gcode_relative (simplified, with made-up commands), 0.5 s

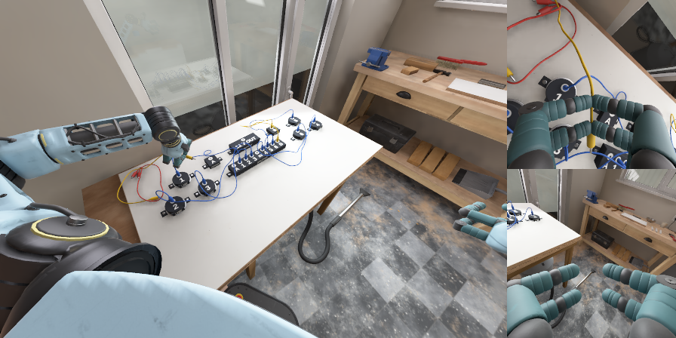R 490 -395 233, 93 0 -36, 11 -96 27, 25, tips 19 -21 109, 19 21 109, -19 21 109, -19 -21 109. L 433 456 136, 29 33 -90, 94 6 32, 0, tips 19 6 109, 19 -6 108, -19 -6 107, -19 6 108. Base. Head 22 50. Camera 121 27 591, 60 25 -76, 38 -92 0

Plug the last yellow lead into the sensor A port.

T2 G91 G1 X40.3 Y-16.4 Z17.0 A26.3 B-1.9 C-12.6 S0.0
T2 M100 (thumb) 0.0 -1.6 -2.5
T2 M100 (index) 0.0 2.6 -3.6
T2 M100 (middle) 0.0 3.0 -3.5
T2 M100 (ring) 0.0 -2.6 -3.5
